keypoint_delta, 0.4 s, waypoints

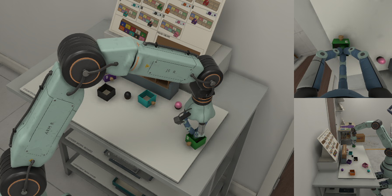R 184 871 741, 1 100 0, -14 0 99, 3, tips 0 -10 146, 8 5 146, -9 5 146. Base. Camera 1732, 2 70 72, 100 -3 0

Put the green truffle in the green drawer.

R500510500501501495499501504t500500500i501500500m500500500 B500500500
